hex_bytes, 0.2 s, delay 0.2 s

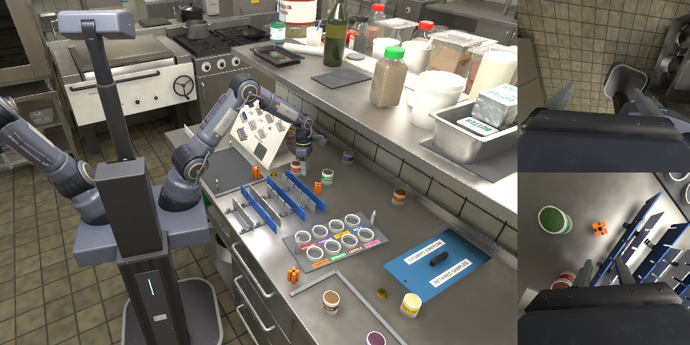R 200 900 1255, 10 98 -16, -35 -12 -93, 42. L -895 754 1123, 0 100 1, 85 0 52, 110. Base. Camera 1009, 0 59 81, 100 0 0

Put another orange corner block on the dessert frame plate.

9028278478AB76B73E9D3800800800800800800000800800800
